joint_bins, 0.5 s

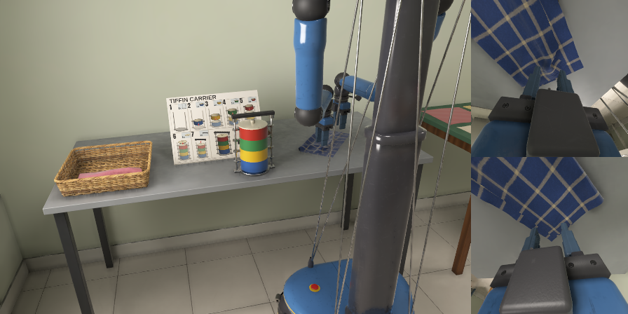R joints -10 16 76 0 -92 -88, 526 -134 59, 0 0 -100, 99 14 0, 45. L joints -33 -1 96 0 -94 -48, 373 23 50, 1 0 -100, -99 -15 -1, 36. Torso joints 785. Base. Camera -1115 692 715, 90 -16 -42, -19 -98 -4

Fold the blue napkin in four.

126 119 150 128 116 200 122 127 130 132 128 122 60 98 128 128 128 128
